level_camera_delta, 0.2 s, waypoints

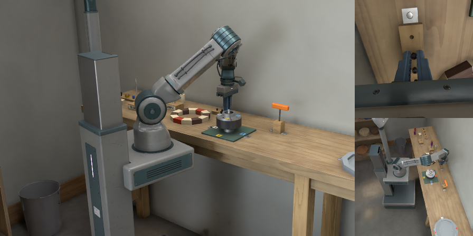R 210 687 2126, -2 100 -1, -66 -2 -75, 9. Base. Camera 720, -1 32 95, 100 4 0

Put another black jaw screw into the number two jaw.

R501469497500500500491
